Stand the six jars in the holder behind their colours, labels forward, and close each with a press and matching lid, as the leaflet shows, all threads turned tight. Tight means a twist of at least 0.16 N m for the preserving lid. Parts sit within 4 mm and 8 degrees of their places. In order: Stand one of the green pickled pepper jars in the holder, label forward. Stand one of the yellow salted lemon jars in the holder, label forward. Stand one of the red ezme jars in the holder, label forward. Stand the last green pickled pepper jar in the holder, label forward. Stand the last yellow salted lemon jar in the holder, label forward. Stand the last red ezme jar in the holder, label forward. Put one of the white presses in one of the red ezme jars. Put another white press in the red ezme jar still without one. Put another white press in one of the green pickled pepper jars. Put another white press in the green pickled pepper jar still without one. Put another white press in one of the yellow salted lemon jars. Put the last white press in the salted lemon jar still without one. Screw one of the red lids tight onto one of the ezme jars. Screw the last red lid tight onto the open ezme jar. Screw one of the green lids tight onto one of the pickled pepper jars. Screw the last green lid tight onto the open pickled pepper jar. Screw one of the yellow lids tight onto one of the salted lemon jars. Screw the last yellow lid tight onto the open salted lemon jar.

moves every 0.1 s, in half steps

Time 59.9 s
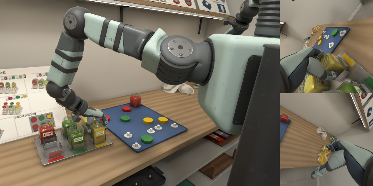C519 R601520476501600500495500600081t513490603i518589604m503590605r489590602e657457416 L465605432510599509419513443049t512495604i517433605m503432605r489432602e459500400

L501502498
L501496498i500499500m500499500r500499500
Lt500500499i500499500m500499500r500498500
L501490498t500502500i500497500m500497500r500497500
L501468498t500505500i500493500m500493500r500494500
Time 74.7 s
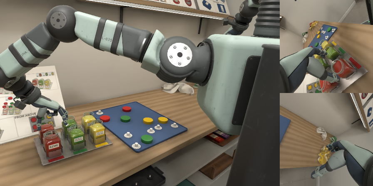C519 R601520476501600500495500600081t513490603i518589604m503590605r489590602e657458416 L429588408500600500421500438073t513501604i520416605m505415605r491466556e455500384

L532490559500456500500t500489500i500510500m500511500
L540496567498448501500t500489500i500510500m500511500
L548498571500444500500t500489500i500510500m500511500e532444539
L554498570500442500500t500489500i500511500m500511500
L559498566501444502500t500496500i500511500m500511500
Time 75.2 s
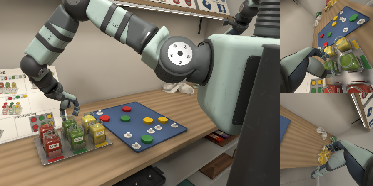C519 R601520477501600499495501600081t513490603i518589604m503590605r489590602e657457416 L440587426500600500459500409039t512484604i520433605m505433605r491466556e463485395

L563498559501444502500t500497500i500505500
L568498553500442500500t500498500i500505500m500505500
L574498547500442500500t500497500i500504500m500503500
L579498542500444500500t501500500i500501500m500501500
L582498532501444502500t501495499i500503499m500503499r500500499
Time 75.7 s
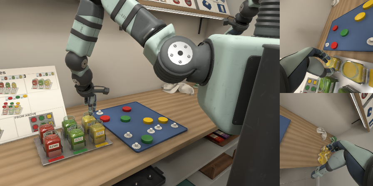C519 R601520477501600500495501600081t513490603i518589604m503590605r489590602e657457416 L459587441500600500512500401026t513481604i520441605m505441605r491466556e474474405

L584496523501444502500t500498500i500501500m500501500r501500500
L580498516500446500500t500497500i500502500m500501500
L574498510500452500500t499501501i500500501
L568504505500456500500r499500500
L560514499500458500500t500501500r499500500
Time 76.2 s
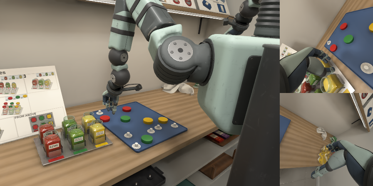C519 R601520477501600500495501600081t513490603i518589604m503590605r489590602e657457416 L479587445500600500555500417023t513479605i520442606m505443605r492466555e497470424

L555522496500458500500
L553528495500458500500i500500499
L550538494500456500500e655570553
L544542493501456502500e610566533
L536542494501460502500e560554520
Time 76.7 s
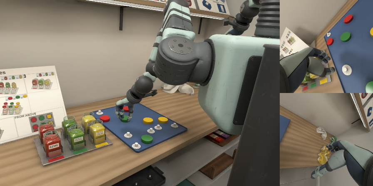C519 R601520477500600499495501600081t513490603i518589604m503590605r489590602e657457415 L493596445500600499582500443023t513479604i520443605m505443605r491466555e535485441

L524534495502470501500e529536514
L513522496502480499500e509522508
L508510498500490500500e499508502
L503502497500496500500
hold
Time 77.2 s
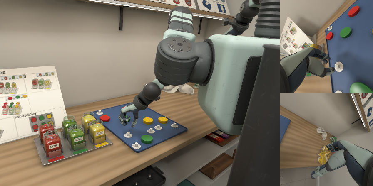C519 R601520477501600499495501600081t513490603i518589604m503590605r489590602e657458415 L497601444500600500591500458024t513479604i520443605m505443605r491466555e539490443

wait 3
L499500498
L498502499
hold
hold
L499500498
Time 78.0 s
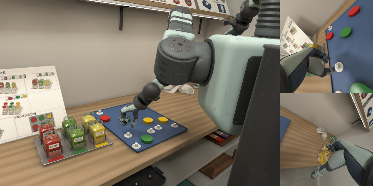C519 R601520477501600500495501600081t513490603i518589604m503590605r489590602e657458415 L497601444500600500591500458024t513479604i520443605m505443605r491466555e538490443

L499512498e482512509
L497526497e469526515
L497538497e476540517
L497542497t500498500m500501500e490546515
L498534499t500495500i500504500m500504500e497540511
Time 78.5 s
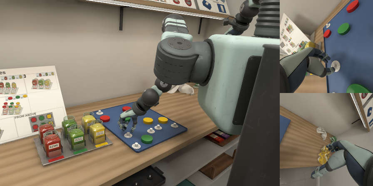C519 R601520477501600499495501600081t513490603i518589604m503590605r489590602e657458415 L496609444500600500591500458023t513479604i520443605m505443605r491466555e534498447

L499522498e498528507
L501510498t500496500i500504500m500504500e501512504
Lt500496500i500504500m500504500
Lt500496500i500504500m500504500
L499500498t500496500i500504500m500504500
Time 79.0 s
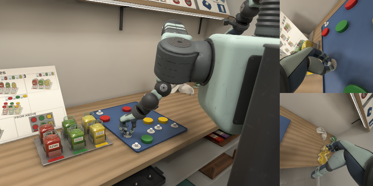C519 R601520476501600500495500600081t513490603i518589604m503590605r489590602e657457416 L496612444500600500591500458010t513472605i520449605m505449605r491466555e534502448

Lt500496500i500504500m500504500
Lt499500500i500499500m500504500
Lt500498499i500501500m501500500
Lt500493498i499503499m500501499r500500499
Lt501490497i499504499m500502498r500500497
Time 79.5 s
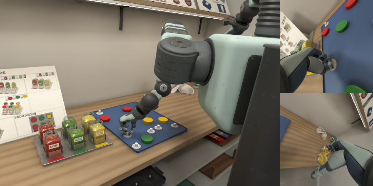C519 R601520477501600499495501600081t513490603i518589604m503590605r489590602e657457416 L496612444500600500591500458006t513470604i520450605m505452605r491466555e534502448

Lm500503498
Li499504499m500504499r500500498
Lm500504499r500500498
L499494498i499505498r500500498
L497474497r500500498
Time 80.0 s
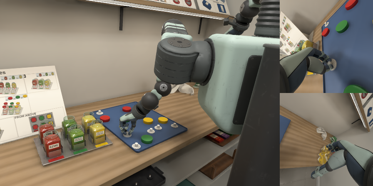C519 R601520477501600499495501600081t513490603i518589604m503590605r489590602e657457416 L496611444500600500591500457006t513470604i520450605m505452605r491466551e534501448

L491448496m500504498r500500498
L468420497r500499498
L444404493500498500500t501491497r500499498
L428406490r500499498
L418420484
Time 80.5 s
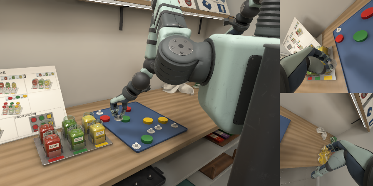C519 R601520476500600500495501600081t513490603i518589604m503590605r489590602e657457415 L483589443500600500591500459005t513469604i520450605m506452605r491465548e522478438

L403448476r500499499
L392476467500498500500r500499499
L385492456
L384496446
L387496435
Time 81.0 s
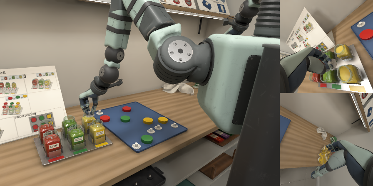C519 R601520477501600499495501600081t513490603i518589604m503590605r489590602e657457416 L453585432500600500592500460005t513469604i520450605m506452605r491464547e490468417

L395494426501500502500
L405496417501498502500e449508440
L412496413e467516474
L424494418e475518486
L439496428e473518479
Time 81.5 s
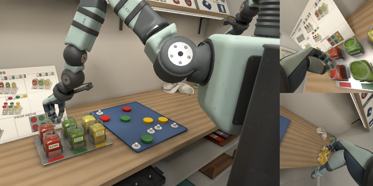C519 R601520477501600499495501600081t513490603i518589604m503590605r489590602e657457416 L429584410500600500592500460005t513469604i520450605m506452605r491464547e476471403

L459498445e480516487
L474496462e489516505
L490496480m499505497e495510512
L500498494
hold
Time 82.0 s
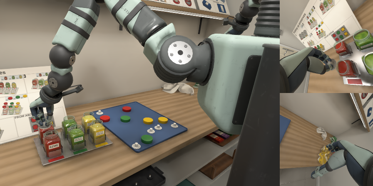C519 R601520477501600499495501600081t513490603i518589604m503590605r489590602e657457416 L424584404500600500592500460005t513469604i520450605m505453604r491464547e473474402

hold
hold
Lt501490497m500504499
Li500506499
L504496499m500504498
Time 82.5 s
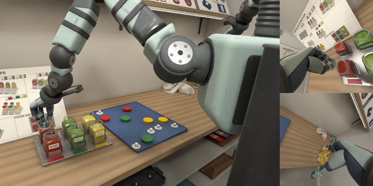C519 R601520476501600500495501600081t513490603i518589604m503590605r489590602e657457416 L424584404500600500592500460005t513469604i520450606m505453605r491464547e473474402

Li499506498
Lt500490497i498507497m500505498
hold
hold
L515508500
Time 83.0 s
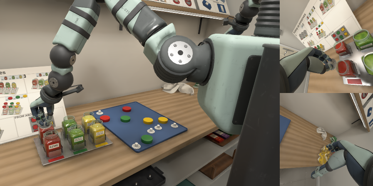C519 R601520476501600500495501600081t513490603i518589604m503590605r489590602e657457416 L425584404500600500592500460004t513469604i520450605m505454605r491464547e473474402

L525518501
L525526501
L517528501
L510526499
L504524499
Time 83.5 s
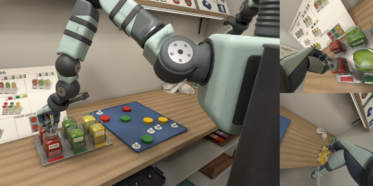C519 R601520477501600499495501600081t513490603i518589604m503590605r489590602e657457416 L429591405500600500592500460004t513469604i520450605m505454605r491464547e470478403

L501520498
L503516497
L501508498
L502502499
hold
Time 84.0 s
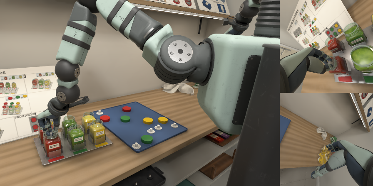C519 R601520476501600500495501600081t513490603i518589604m503590605r489590602e657457416 L429594405500600500592500460004t513469604i520450605m505454605r491464547e468481403

hold
L501496498t501492498i499506499m500503499
L501494498t500497499i500502499m500501499
Lt500501500i500500499m500499500
L502494499i500499500
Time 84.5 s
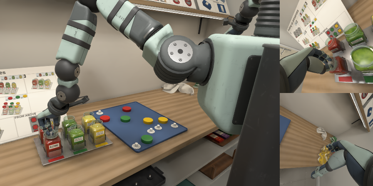C519 R601520476501600500495501600081t513490603i518589604m503590605r489590602e657457416 L429594405500600500592500460006t513470605i521449605m505453605r491464547e468480403

L502492499t500501500m500499500
L504490499500498500500t500499500
L507476502500496500500t500501500i499499500m500498500
L514462513500494500500t500506499i499494499m500494500r500500501
L535466536500486500500t500509499i500491499m500489500r500501504
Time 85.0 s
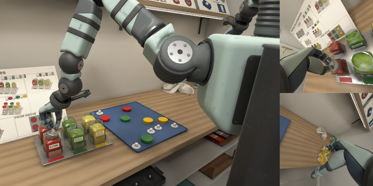C519 R601520476501600500495500600081t513490603i518589604m503590605r489590602e657457416 L431588407500600500593500464014t513474604i520445605m505448605r491464547e473476405

L557480559500478500500t500507500i500494500m500492501r500501504
L577490571500474500500i500498500r500501505
L593496575500472500500i500501500r500501504
L603500568498468501500m501500500r500501504
L610500555498468501500
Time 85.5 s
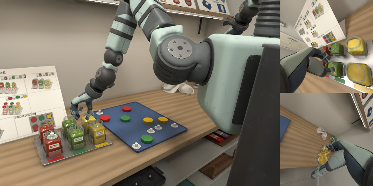C519 R601520477501600499495501600081t513490603i518589604m503590605r489590602e657457416 L454586426500600499599500489025t513479605i520442605m505442606r491466554e497473427

L618500541500468500500
L622500525502468499500
L623500508500468500500
L622504496500468500500
L614526484500468500500e581520508
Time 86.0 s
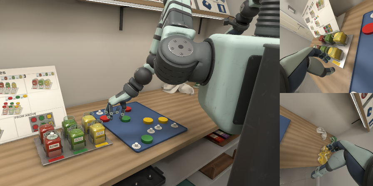C519 R601520476501600500495500600081t513490603i518589604m503590605r489590602e657457416 L487587430500600500598500518024t513479605i520442605m506442606r491466555e532475436

L603548474500470500500e537538518
L584556473500472500500e510548526
L564552475502476499500e510550526
L544540481502484499500e502540522
L531526485500490500500e488528516
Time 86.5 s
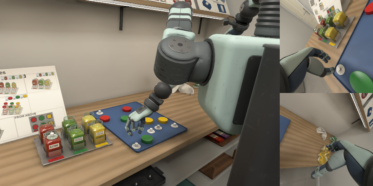C519 R601520477501600499495501600081t513490603i518589604m503590605r489590602e657457415 L505600425499600500593501537024t513479605i520442605m506442606r491466555e538486442

L516512491
L503504497499498498500
hold
hold
hold
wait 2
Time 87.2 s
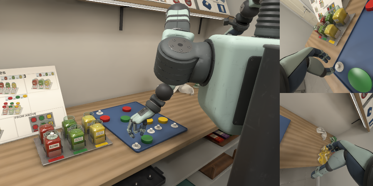C519 R601520477500600500495501600081t513490603i518589604m503590605r489590602e657458415 L506601424500600499592500539024t513479605i520442605m506442606r491466555e536488443

L498500499
hold
hold
hold
L499514498
L499528496
